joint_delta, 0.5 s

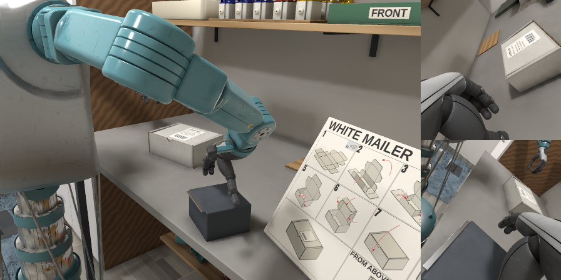R joints 99 96 -123 111 120 -48 -80, 311 -390 894, 0 0 -100, 29 96 0, 96, tips 15 -33 110, 21 126 110, 4 126 111. L joints 105 59 -124 88 -46 33 122, 528 290 947, 6 -6 -100, -53 85 -8, 30, tips 15 -24 124, 22 -69 126, 5 -70 126. Torso joints 337. Base. Camera -166 -930 1269, 60 73 -33, 78 -63 2

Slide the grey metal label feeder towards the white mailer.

R470467468472533555450500t500506504i500495504m500495504 L500500500500500500500501t500500500i500499500m499499500 B500500500
